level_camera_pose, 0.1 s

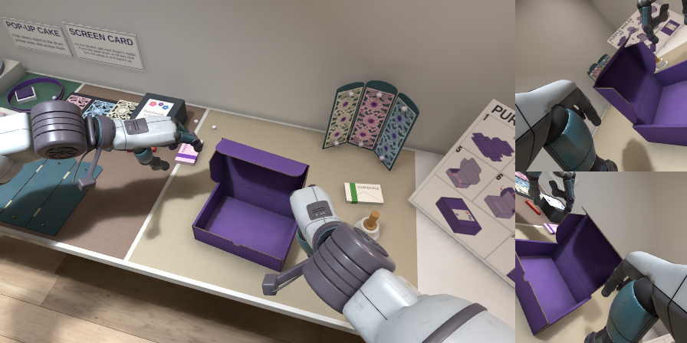R 116 590 341, 16 96 23, -15 -21 97, 45, tips 21 13 153, 21 103 155, 9 54 93. L -158 599 534, 30 90 32, -86 40 -31, 43, tips 21 -15 153, 22 -101 155, 9 -54 93. Base. Camera 745, 2 77 63, 100 -3 0
R529647335516596523485479597045t500500500i500500500m500500500 L461650384530590532414540469043t500500500i500500500m500500500 B500500500

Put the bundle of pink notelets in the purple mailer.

R540647340517597519488483598045 L459655392525593527406530482043
